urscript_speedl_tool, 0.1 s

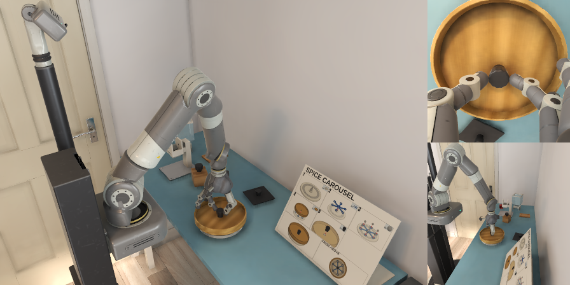R -26 995 1268, -1 100 0, -82 -1 57, 32, tips 0 -28 176, 30 95 177, 0 27 179, -30 95 176. Camera 1073, -3 47 88, 100 5 0

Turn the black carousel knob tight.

speedl(in_tool([0.001, 0.007, -0.050, 0.11, -0.17, -0.07]), a=5)
rq_move(184)
set_thumb([0.000, -0.047, -0.010])
set_index([0.000, 0.091, -0.041])
set_middle([0.000, 0.067, -0.008])
set_ring([0.000, 0.086, -0.037])
